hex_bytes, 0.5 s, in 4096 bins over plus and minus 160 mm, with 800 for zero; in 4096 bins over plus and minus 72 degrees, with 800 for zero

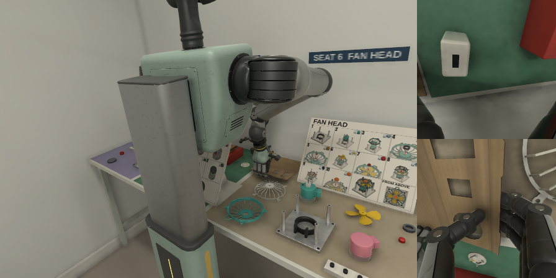R 207 632 1081, 17 97 19, -64 25 -72, 10, tips 0 -11 141, 23 18 147, 0 17 147, -23 17 147. L 194 629 1320, -20 96 18, -71 -27 65, 126, tips 0 102 125, 23 -103 128, 0 -103 128, -23 -103 128. Base. Camera 655, -4 37 93, 99 12 0

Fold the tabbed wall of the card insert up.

80A80085360D7FD807DA98007F48028008117FF8008157FA80080080080080080080080080000080080080080081380A800800800800800800800800800
